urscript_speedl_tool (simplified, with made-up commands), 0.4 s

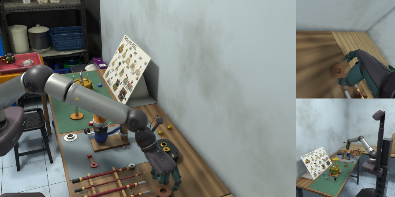R 74 735 757, 0 100 0, 81 0 -59, 66, tips 15 6 124, 23 87 126, 6 87 125, -10 40 66, -21 39 59. Base. Camera 794, 1 48 88, 100 -3 0

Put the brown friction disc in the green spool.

speedl(in_tool([0.002, -0.002, 0.080, -0.03, 0.00, 0.00]), a=5)
rq_move(95)
set_thumb([0.000, 0.015, 0.000])
set_index([0.000, -0.008, 0.000])
set_middle([0.000, -0.012, 0.000])
set_ring([0.000, 0.000, 0.000])
set_little([0.000, 0.000, 0.000])
set_base([0.000, 0.000, 0.000])
